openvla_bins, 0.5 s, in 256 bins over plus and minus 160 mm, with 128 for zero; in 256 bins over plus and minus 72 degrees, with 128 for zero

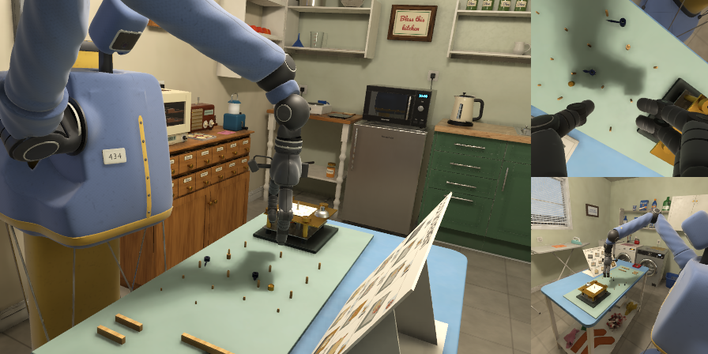R 33 113 987, -9 96 27, -5 -28 96, 67, tips 0 -53 176, 15 35 163, -15 37 165. Base. Camera 472, 8 -96 -26

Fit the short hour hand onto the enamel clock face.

104 160 104 134 63 110 54 128 143 114 128 120 128 128 119 128 128 128 128
